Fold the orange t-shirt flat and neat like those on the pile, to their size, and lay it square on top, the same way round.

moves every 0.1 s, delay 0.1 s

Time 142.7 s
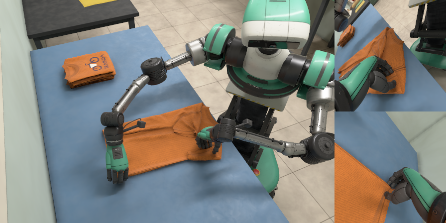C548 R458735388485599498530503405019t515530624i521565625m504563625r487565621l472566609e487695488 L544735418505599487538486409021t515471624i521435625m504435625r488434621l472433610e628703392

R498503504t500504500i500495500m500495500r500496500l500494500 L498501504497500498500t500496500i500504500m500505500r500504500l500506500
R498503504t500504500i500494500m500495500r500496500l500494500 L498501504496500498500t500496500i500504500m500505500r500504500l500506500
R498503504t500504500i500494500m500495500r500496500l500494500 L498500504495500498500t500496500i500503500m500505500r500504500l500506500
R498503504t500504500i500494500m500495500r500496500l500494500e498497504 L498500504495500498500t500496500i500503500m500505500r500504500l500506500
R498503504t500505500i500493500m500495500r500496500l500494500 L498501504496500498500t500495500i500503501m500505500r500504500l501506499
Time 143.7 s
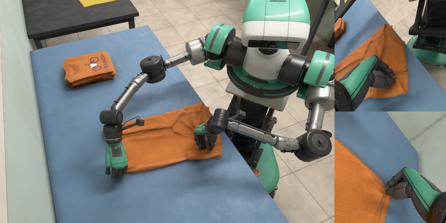C548 R457735391485599499530503405000t515538626i522551626m503550627r487552621l472549610e486694490 L543736422511597477537475411000t515464626i521448626m503449626r488447622l472451609e623701393

Rt505536482i497481491m502488493 Lt503469487i499515493m501508495
Rt507546472i497474487m502484491 Lt505456476i497523489m502512493
Rt507544473 Lt506453473i495524488m502513493
Rt507537476i496478488m503487493
Lt506455474i495525487
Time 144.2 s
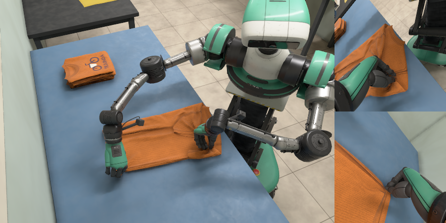C548 R457736391485599499530504405000t514548623i521546624m503548626r487547621l472549610e486694490 L543736422511597477537475411000t515460625i523449626m502452625r488453622l472451609e623701393

Rt507534478 Lt507455474
Lm503513493
hold
R500501500 L500500500
R499498501 L500498501
R499494502 L500495501501500501500m501514492
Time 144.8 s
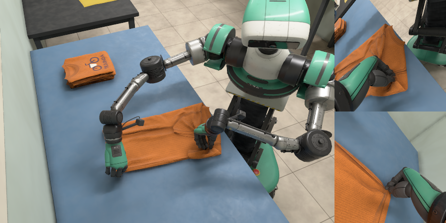C548 R457735391485599499530504405000t514550622i522546624m504547625r487547621l472549610e486694490 L543736422511597477537475411000t515459625i522448626m504451626r488453622l472451609e623701393

R499491502 L499492502502499502500
R499490503499500500500 L499490503503499502500e502496498
R499492504498500499500 L499490504503498502500
R499494504497500499500 L498490505503498502500
R499496503496500498500 L497491506504498502500
